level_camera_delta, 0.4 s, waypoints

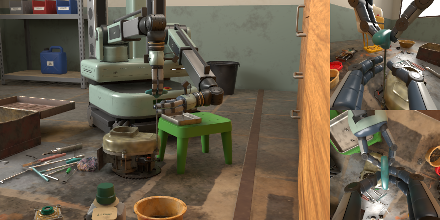R -31 243 1484, 0 100 0, 13 0 -99, 11, tips 0 -15 145, 12 13 146, -12 13 146. L -23 309 1489, -92 11 -39, -39 0 92, 7, tips 0 13 146, 12 -12 147, -12 -12 147. Camera 585, 0 21 98, 100 0 0

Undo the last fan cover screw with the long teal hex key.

R502500501500380500489t500520490i500485494m500484493 L500500499500500500499t500500500i500500500m500500500
